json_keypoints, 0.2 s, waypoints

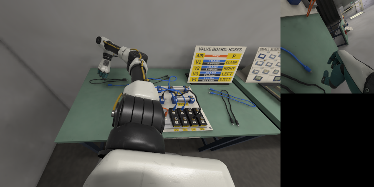R 315 -622 93, 36 9 -93, -16 99 3, 13, tips 17 27 106, 17 67 108, 6 43 74, -10 40 66, -22 39 60. Base. Head -85 49. Camera 17 -84 578, 3 -65 -76, -100 -9 4
{"arm": {"points": [272.2, -632.7, 204.1, 318.1, -638.4, 92.2, 312.7, -606.1, 93.1], "thumb": [17.2, 27.3, 106.4], "index": [17.4, 66.8, 107.7], "middle": [5.7, 43.3, 74.1], "ring": [-9.5, 40.2, 66.3], "little": [-21.6, 38.7, 59.7]}, "base": [0.0, 0.0, 0.000], "head": [-1.482, 0.853]}

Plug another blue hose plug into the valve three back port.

{"arm": {"points": [258.4, -639.0, 172.2, 309.3, -645.6, 62.5, 303.6, -613.2, 62.9], "thumb": [17.3, 27.4, 106.5], "index": [16.8, 66.8, 107.7], "middle": [5.6, 43.4, 74.2], "little": [-21.4, 38.6, 59.7]}, "base": [0.0, -0.1, 0.000]}
